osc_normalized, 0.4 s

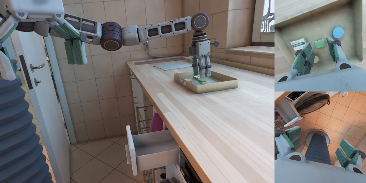R 501 86 1114, 0 0 -100, 0 -100 0, 112. L 564 775 958, 6 6 -100, 70 -71 0, 50. Camera 809 -57 1155, -59 75 -31, 80 59 -10

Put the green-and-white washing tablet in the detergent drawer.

[0.000, 0.000, 0.000, 0.000, 0.000, 0.000, -1.00, 0.019, 0.016, -0.169, 0.000, 0.000, 0.000, 0.11]
